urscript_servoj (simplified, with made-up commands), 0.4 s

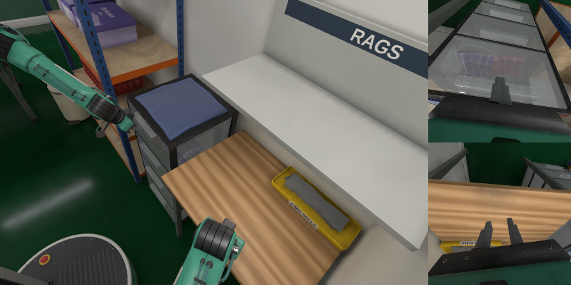R joints 36 36 -50 94 44 -68 11, 641 -197 915, 37 22 -91, -51 86 0, 32. L joints 23 61 -63 109 16 -58 80, 508 377 851, 52 14 -84, -26 96 0, 0. Torso joints 801. Base. Camera 464 -350 1575, 34 56 -76, 90 -42 9
right: servoj([0.6241, 0.6328, -0.8764, 1.6372, 0.7723, -1.1870, 0.1924])
right: rq_move(181)
left: servoj([0.4065, 1.0664, -1.1014, 1.9107, 0.2740, -1.0170, 1.3876])
left: rq_move(255)
set_torso([0.801])
set_base([0.000, 0.000, 0.0000])

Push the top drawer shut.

right: servoj([0.6239, 0.6333, -0.8763, 1.6383, 0.7722, -1.1872, 0.1928])
left: servoj([0.3765, 1.0811, -1.0981, 1.9483, 0.2379, -1.0267, 1.4202])
left: rq_move(227)
set_base([0.000, 0.000, -0.0003])
